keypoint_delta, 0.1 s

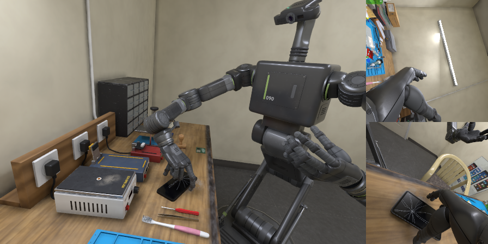R 19 404 571, -1 100 0, 83 1 -55, 96, tips 15 -12 123, 23 106 124, 6 106 125, -10 40 66, -22 39 60. L 303 131 399, -51 -58 64, 78 0 63, 96, tips 15 12 123, 21 -106 124, 4 -106 125, -13 -107 122, -28 -104 102. Camera 431, 3 31 95, 100 -9 0

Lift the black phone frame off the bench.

R500506500t500500500i499500500m499500500r500500500l501500500 L500500500
